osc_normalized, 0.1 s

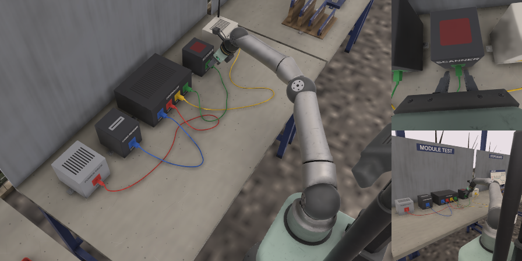R 708 -442 80, 52 -1 -86, -1 -100 0, 34. Camera 73 654 1217, 34 -51 -79, -83 -56 1

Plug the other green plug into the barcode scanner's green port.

[-0.092, 0.067, 0.108, 0.008, 0.062, 0.000, 0.09]
